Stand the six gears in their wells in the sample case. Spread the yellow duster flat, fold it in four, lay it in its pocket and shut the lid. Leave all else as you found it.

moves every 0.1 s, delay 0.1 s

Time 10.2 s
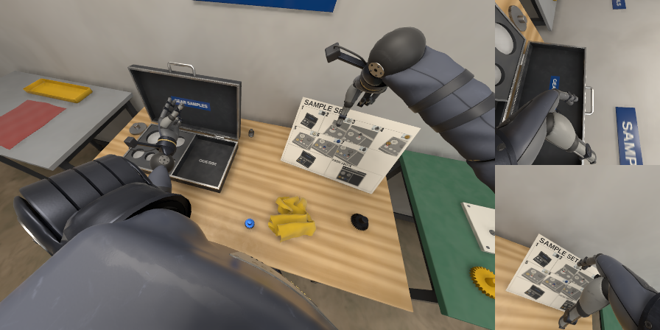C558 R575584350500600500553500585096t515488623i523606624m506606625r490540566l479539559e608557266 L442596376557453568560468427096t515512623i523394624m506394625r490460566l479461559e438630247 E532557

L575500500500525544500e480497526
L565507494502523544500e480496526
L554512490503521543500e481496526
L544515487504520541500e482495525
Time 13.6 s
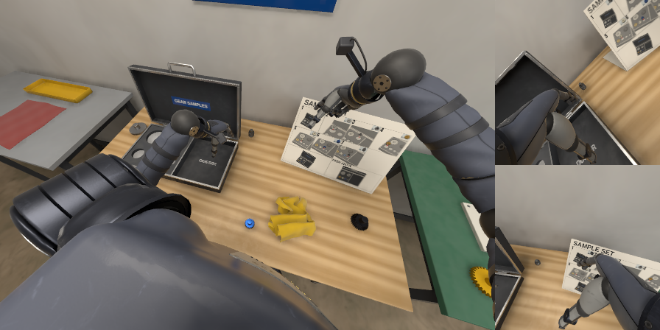C558 R552588349446584504544524586096t515488623i523606624m506606625r490540566l479539559e610568262 L477628355502600503452504413096t515512623i523394624m506394625r490460566l479461559e412618284 E532557

R464474490499505549500e502533483
R473463489497507553500e501535481
R486454489494508557500e500535478
R503449490491509560500e498536476
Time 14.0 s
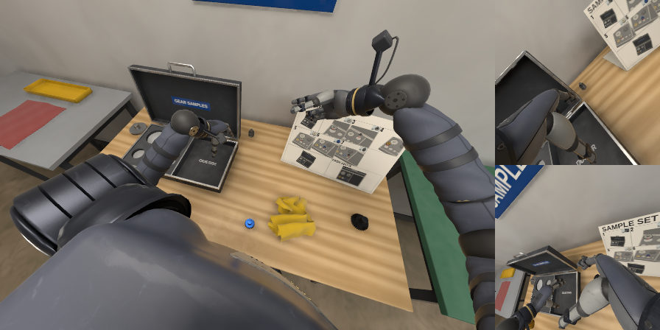C558 R533571345402517510518554582096t515488623i523606624m506606625r490540566l479539559e611585253 L477628355502600503452504413096t515512623i523394624m506394625r490460566l479461559e412618284 E532557

R522448491489510563500e497537472
R541450491487510565500e496536469
R561458492485510567500e494535467
R578472492485509568500e492534464
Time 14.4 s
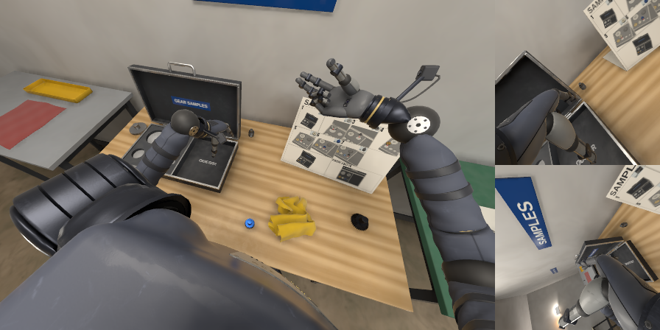C558 R547546342430435529470564571096t515488623i523606624m506606625r490540566l479539559e610600240 L477628355502600503452504413096t515512623i523394624m506394625r490460566l479461559e412618284 E532557

R590489490484509569500
R597508486484509570500
R598527481485509569500
R594545476486509568500
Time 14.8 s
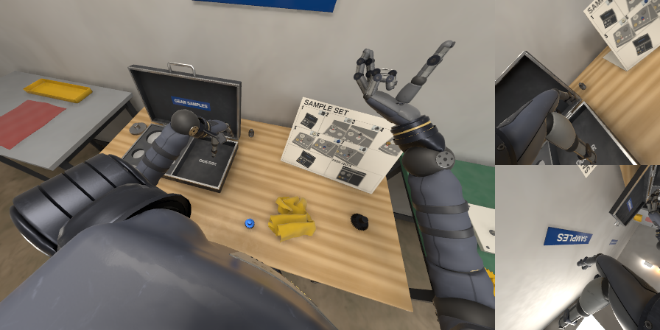C558 R590543338521418554429525566096t515488623i523606624m506606625r490540566l479539559e607612222 L477628355502600503452504413096t515512623i523394624m506394625r490460566l479461559e412618284 E532557

R585559470487509567500e484521459
R573569464489510565500e482519460
R559574459490512561500
R545573454491513558500
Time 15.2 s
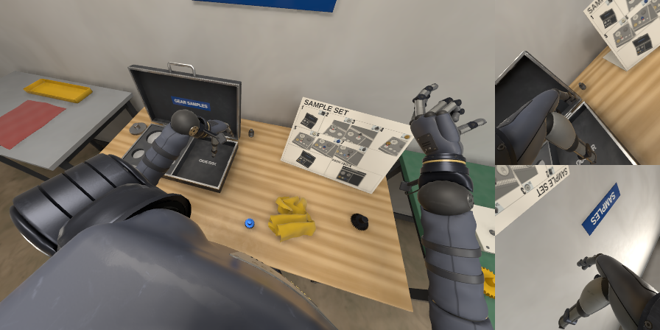C557 R627572325581485557442470576096t515488623i523606624m506606625r490540566l479539559e601619204 L477628355502600503452504413096t515512623i523394624m506394625r490460566l479461559e412618284 E532557

R531569450492514554500
R519562449492515550500
R509554449493515546500e490501472
R501546450493515541500e492499473
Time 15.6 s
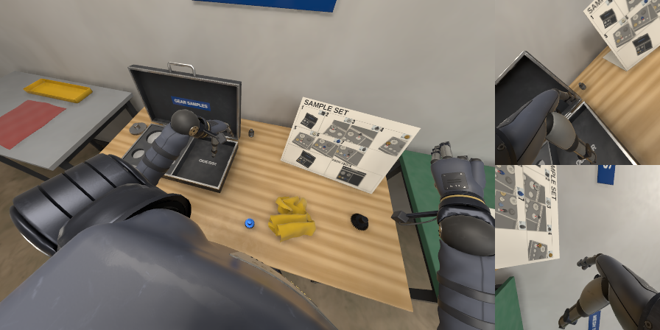C557 R639601305577549541485452587096t515488623i523606624m506606625r490540566l479539559e597620193 L477628355502600503452504413096t515512623i523394624m506394625r490460566l479461559e412618284 E532557

R495538452493515537500e492498477
R491530455494514533500e492498480
R488524459494513528500e494498482
R487518463494511525500e495497484
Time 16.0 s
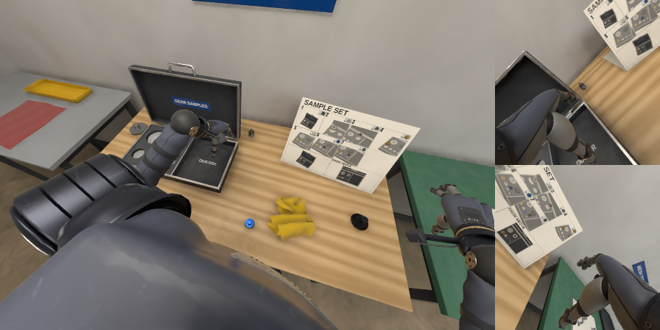C557 R636621281539590519532467589096t515488623i523606624m506606625r490540566l479539559e592620179 L477628355502600503452504413096t515512623i523394624m506394625r490460566l479461559e412618284 E532557

R487513467494510521500e496497487
R487510472494509517500e497497489
R488508477495507514500e498497491
R491505482496506511500e499497493
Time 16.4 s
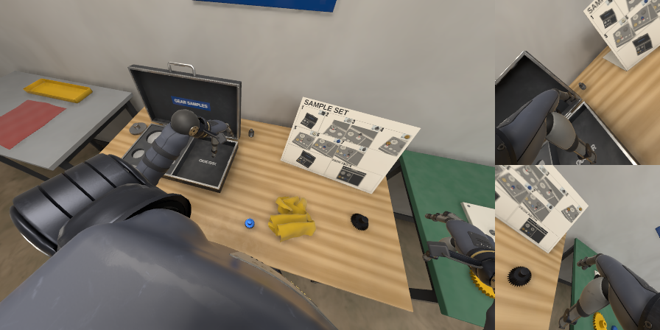C557 R629627268515598509550485585096t515488623i523606624m506606625r490540566l479539559e591619175 L477628355502600503452504413096t515512623i523394624m506394625r490460566l479461559e412618284 E532557

R493503487497504508500
R495501492498502505500
R498500496
R500500499
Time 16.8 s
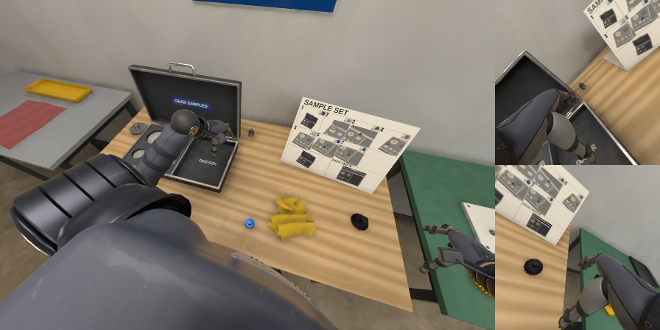C557 R626628262503600504557495582096t515488623i523606624m506606625r490540566l479539559e590618172 L477628355502600503452504413096t515512623i523394624m506394625r490460566l479461559e412618284 E532557

hold
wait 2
B500500498
B500500492
B500500483
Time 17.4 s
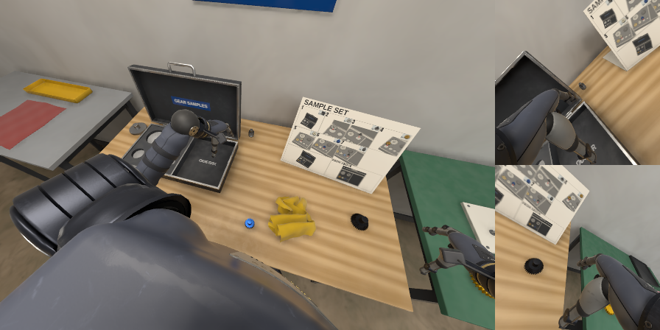C557 R626628262503600503557496582096t515488623i523606624m506606625r490540566l479539559e590618172 L477628355502600503452504413096t515512623i523394624m506394625r490460566l479461559e412618284 E532557

B500500473
R501500499 B500500465
B500500458
R500500499 L501499500 B500500452
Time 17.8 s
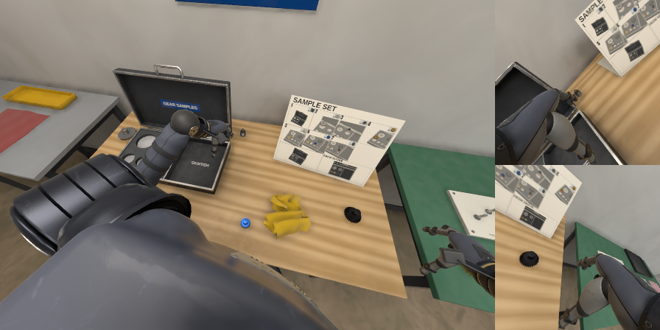C558 R626628262503600503557496582096t515488623i523606624m506606625r490540566l479539559e590618172 L477628355502600503452504413096t515512623i523394624m506394625r490460566l479461559e412618284 E532557

B500500445
R500500499500501501500 B500500439
B500500433
R501500499500500500500 L501500499501501500500 B500500429
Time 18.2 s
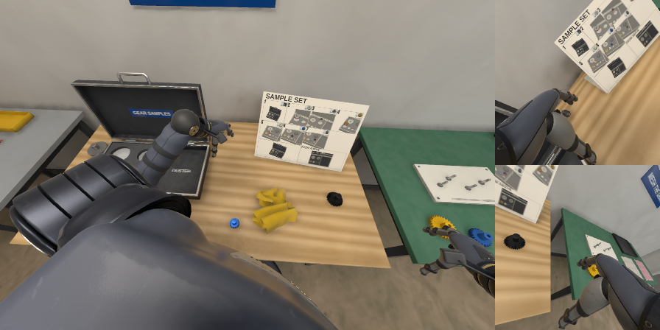C558 R626628261502600503558496582096t515488623i523606624m506606625r490540566l479539559e588618169 L477628355502600503452504413096t515512623i523394624m506394625r490460566l479461559e414618286 E532557

B500500425
L500500500500500500500 B500500422
L500500500 B500500420
B500500419
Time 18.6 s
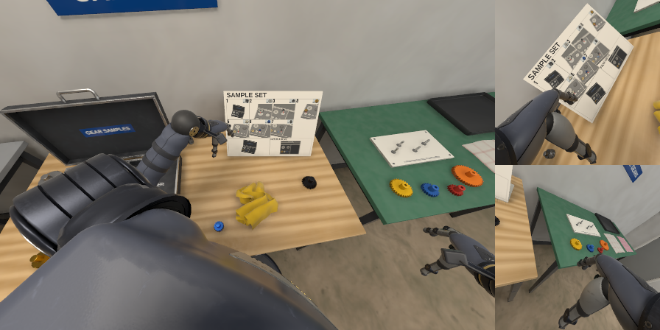C557 R626628261502600503557496582096t515488623i523606624m506606625r490540566l479539559e590618172 L477628355502600504451504413096t515512623i523394624m506394625r490460566l479461559e412618284 E532557

B500500419
B500500419
B500500420
B500500423
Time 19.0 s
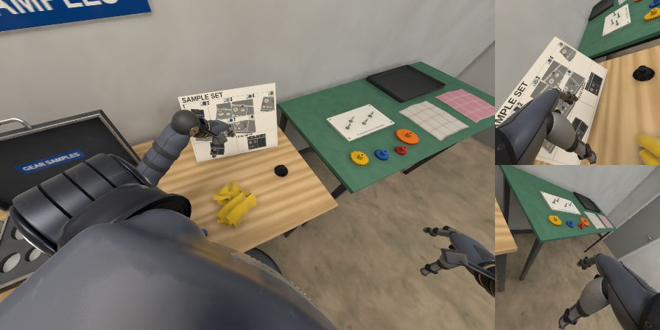C557 R626628261502600503557496582096t515488623i523606624m506606625r490540566l479539559e588618169 L477628355502600503451504413096t515512623i523394624m506394625r490460566l479461559e414618286 E532557

B500500427
B500500431
B500500435
B500500441
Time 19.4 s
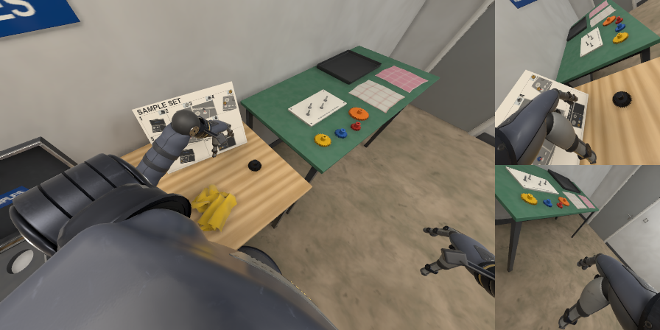C557 R626628261502600503557496582096t515488623i523606624m506606625r490540566l479539559e588618170 L477628355502600503451504413096t515512623i523394624m506394625r490460566l479461559e413618286 E532557

R499500501 B500500448
L499500500 B500500455
B500500462
B500500470
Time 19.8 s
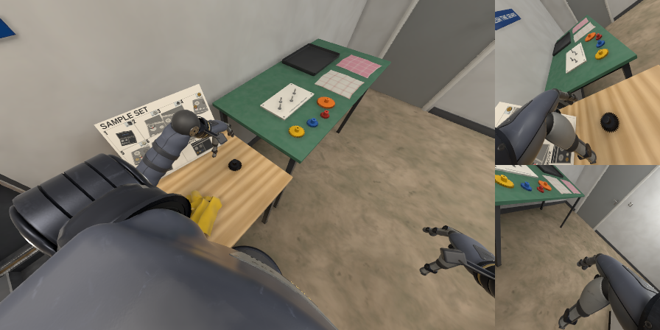C557 R626628261502600503557496582096t515488623i523606624m506606625r490540566l479539559e589618171 L477628355502600503451504413096t515512623i523394624m506394625r490460566l479461559e412618285 E532557

B500500478
L499500500 B500500486
R500500501 L498500500
B494500500
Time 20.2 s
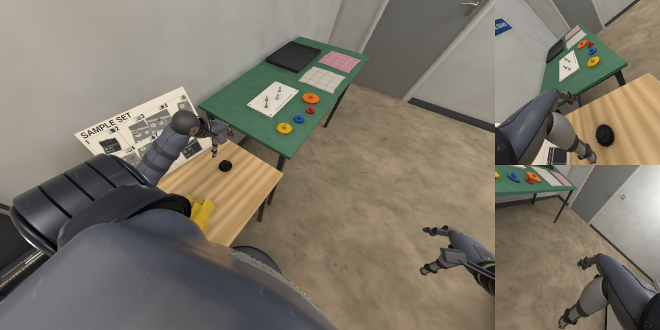C557 R626628262502600503557496582096t515488623i523606624m506606625r490540566l479539559e590618172 L477628355502600504451504413096t515512623i523394624m506394625r490460566l479461559e411618284 E532557

B484500501
R498499498 B472500500
B462500500
B453500500
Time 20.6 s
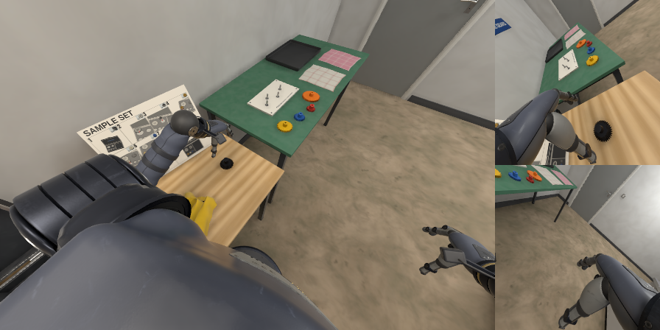C558 R625629261502600503557496582096t515488623i523606624m506606625r490540566l479539559e588618169 L476629355502600503451504413096t515512623i523394624m506394625r490460566l479461559e409617280 E532557

B446500500
B440500500
B436500500
B435500499
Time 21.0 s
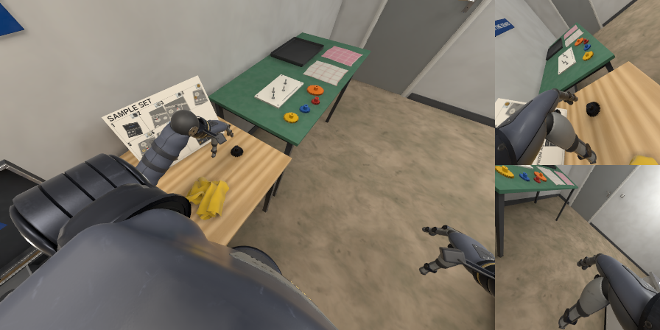C558 R626628262502600503557496582096t515488623i523606624m506606625r490540566l479539559e590618172 L476628355502600503451504413096t515512623i523394624m506394625r490460566l479461559e411617283 E532557

B436500499
B438500499
B443500500
B450500500
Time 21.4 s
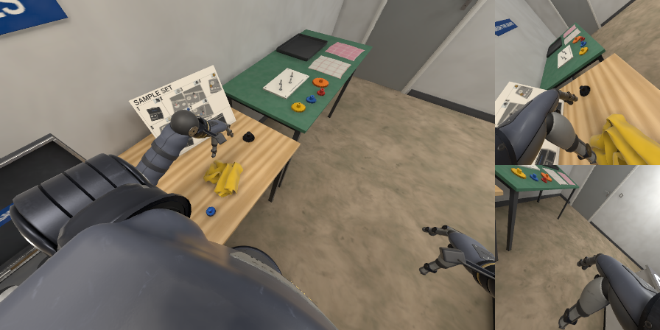C557 R626628262502600503557496582096t515488623i523606624m506606625r490540566l479539559e590618173 L476628355502600504451504413096t515512623i523394624m506394625r490460566l479461559e412618284 E532557

B458500500
B468500500
B479500500
B491500500
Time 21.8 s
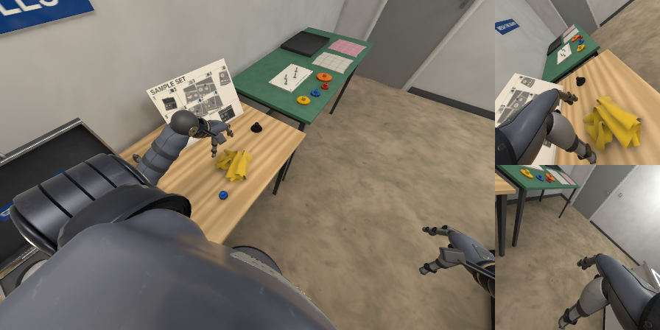C557 R626628262502600504557496582096t515488623i523606624m506606625r490540566l479539559e590618173 L477628355502600504451505413096t515512623i523394624m506394625r490460566l479461559e412618284 E532557

B498500502
B501500507
B501500514
B500500521
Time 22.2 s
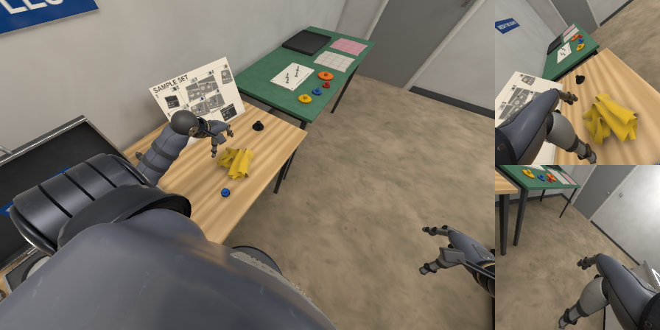C558 R625629262502600503557496582096t515488623i523606624m506606625r490540566l479539559e590618172 L476628355502600503451504413096t515512623i523394624m506394625r490460566l479461559e411617282 E532557

R499499500 B500500527
B500500533
L500500501 B500500538
B500500544
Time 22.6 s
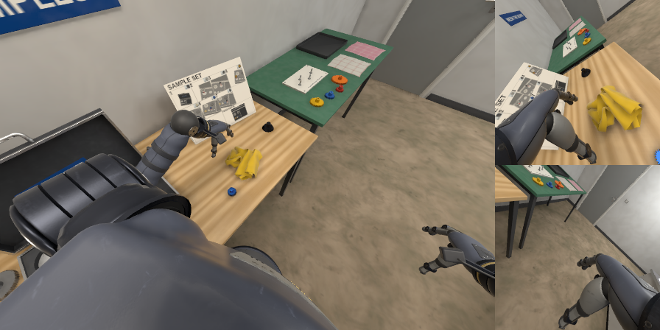C557 R626628262502600504557496582096t515488623i523606624m506606625r490540566l479539559e590618173 L476628355502600504451504413096t515512623i523394624m506394625r490460566l479461559e412618284 E532557

L499500500 B500500549
R499499500 L499500499500499500500 B500500554
L499500499 B500500558
R500500500500499500500 B500500563
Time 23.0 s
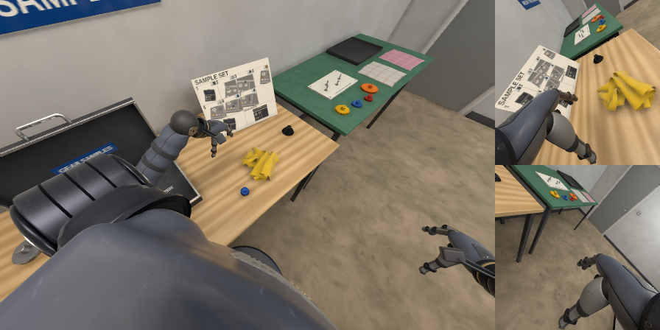C557 R626628262502600503557496582096t515488623i523606624m506606625r490540566l479539559e590618173 L476628355502600504452504413096t515512623i523394624m506394625r490460566l479461559e411618283 E532557

R500500500 B500500567
B500500571
L499500500 B500500574
R499500501 B500500576
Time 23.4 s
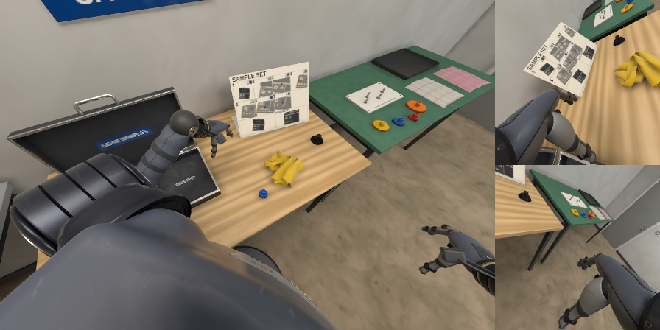C557 R626628262502600503557496582096t515488623i523606624m506606625r490540566l479539559e590618172 L476628355502600504452504412096t515512623i523394624m506394625r490460566l479461559e411618283 E532557

B500500579
R500500500 B500500581
B500500583
B500500584
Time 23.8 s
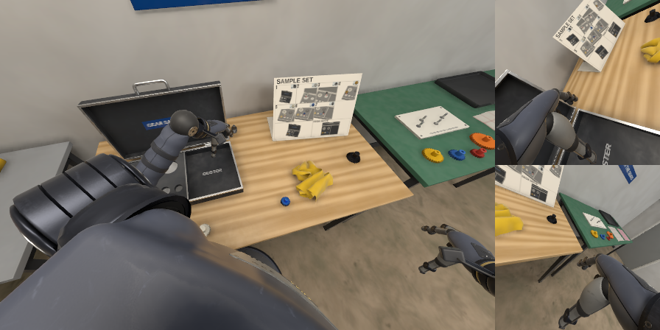C558 R625628262502600503557496582096t515488623i523606624m506606625r490540566l479539559e590618173 L476628355502600503452504412096t515512623i523394624m506394625r490460566l479461559e411618283 E532557

B500500584
B500500584
B500500584
B500500583
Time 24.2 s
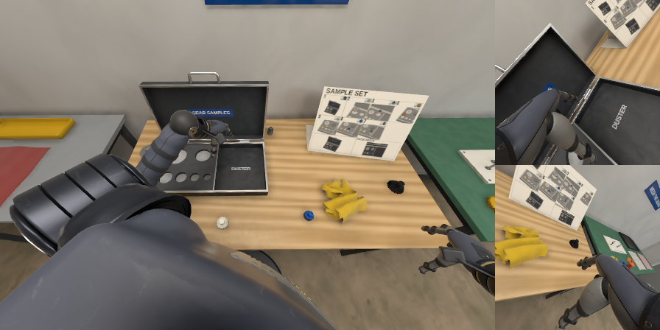C558 R626628262502600503557496582096t515488623i523606624m506606625r490540566l479539559e592618176 L476628355502600503452504412096t515512623i523394624m506394625r490460566l479461559e409618280 E532557

B500500582
B500500580
B500500577
B500500575
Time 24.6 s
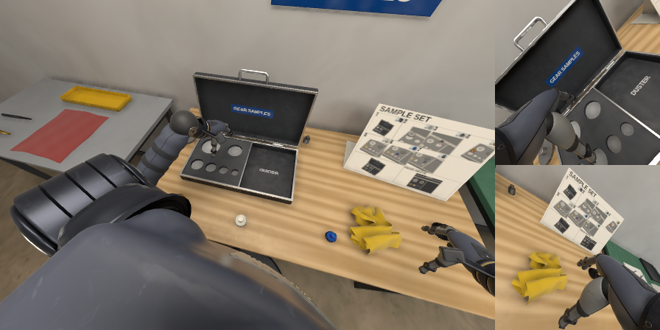C558 R626628262502600503557496582096t515488623i523606624m506606625r490540566l479539559e592618175 L476628355502600503452504412096t515512623i523394624m506394625r490460566l479461559e410618281 E532557

B500500572
B500500568
B500500564
R500500499 B500500560
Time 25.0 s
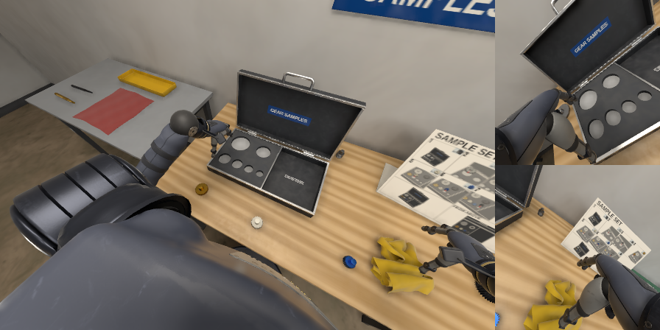C558 R626628262502600503557496582096t515488623i523606624m506606625r490540566l479539559e590618173 L476628355502600503452504412096t515512623i523394624m506394625r490460566l479461559e411618283 E532557

B500500555
B500500550
B500500545
L501500500 B500500539
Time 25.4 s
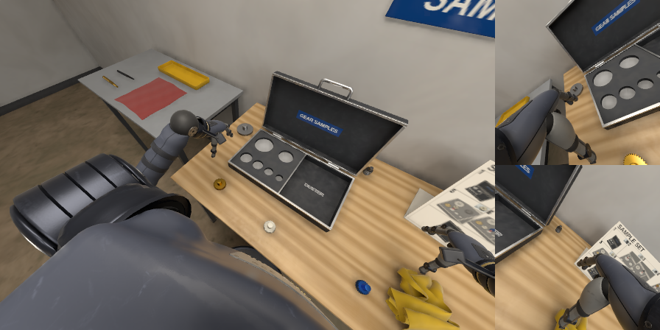C557 R626628262502600503557496582096t515488623i523606624m506606625r490540566l479539559e591618174 L476628355502600504452504412096t515512623i523394624m506394625r490460566l479461559e410618282 E532557

B500500533
R501500499 B500500528
B500500522
B500500515
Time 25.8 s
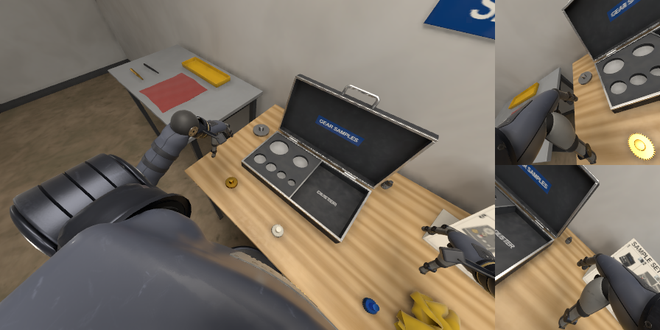C558 R626628262502600503557496582096t515488623i523606624m506606625r490540566l479539559e590618173 L476628355502600503452504412096t515512623i523394624m506394625r490460566l479461559e411618283 E532557

R500500499500501500500 L501499500500501500500 B500500509
hold
hold
hold
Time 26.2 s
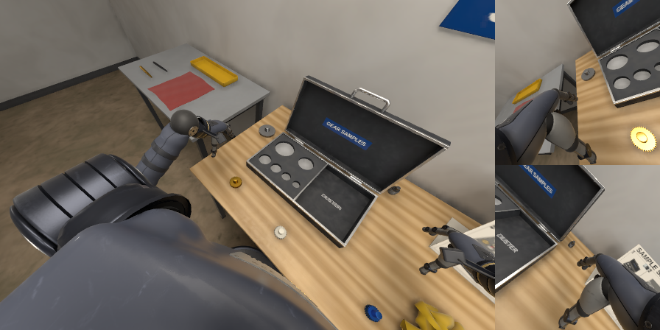C557 R626628262502600503557496582096t515488623i523606624m506606625r490540566l479539559e590618172 L476628355502600503451504413096t515512623i523394624m506394625r490460566l479461559e411617283 E532557

E490499
E466498
E432496
E400495
